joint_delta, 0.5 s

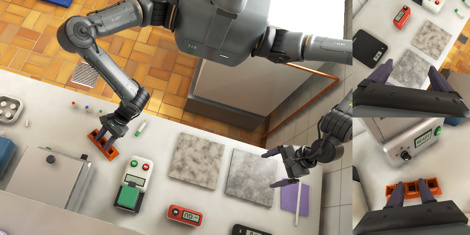R joints 114 34 -137 122 -73 -44 28, 518 -308 912, 64 -37 -67, -50 -87 0, 40. L joints -18 127 23 110 -44 39 -100, 492 310 1116, 23 -40 -89, -91 -40 -6, 94. Torso joints 519. Base. Camera 799 -55 2036, -39 0 -92, -27 96 12

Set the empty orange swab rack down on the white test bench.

R648453494611450622606500 L499499500501501498500500 T501
